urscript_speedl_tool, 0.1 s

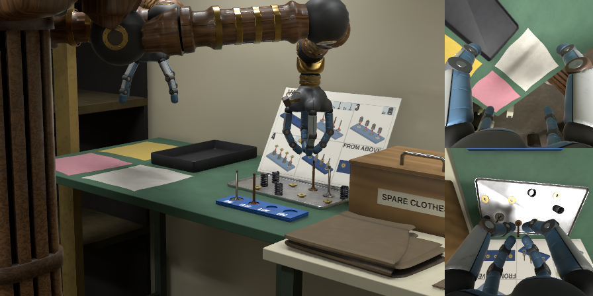R 244 403 2001, -1 100 -1, -6 1 100, 26, tips 0 -23 179, 23 0 179, 0 23 179, -23 0 178. L -228 282 2237, 0 100 0, 75 0 -66, 195, tips 0 110 179, 110 0 179, 0 -110 179, -110 0 179. Base. Camera 1377, 0 20 98, 100 0 0

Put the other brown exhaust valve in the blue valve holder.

speedl(in_tool([-0.067, 0.059, 0.040, 0.00, 0.00, 0.00]), a=5) # right
rq_move(220) # right
set_thumb([0.000, 0.000, 0.000]) # right
set_index([0.000, 0.000, 0.000]) # right
set_middle([0.000, 0.000, 0.000]) # right
set_ring([0.000, 0.000, 0.000]) # right
speedl(in_tool([0.000, 0.000, 0.000, 0.00, 0.00, 0.00]), a=5) # left
rq_move(0) # left
set_thumb([0.000, 0.000, 0.000]) # left
set_index([0.000, 0.000, 0.000]) # left
set_middle([0.000, 0.000, 0.000]) # left
set_ring([0.000, 0.000, 0.000]) # left
set_base([0.000, 0.000, 0.00])
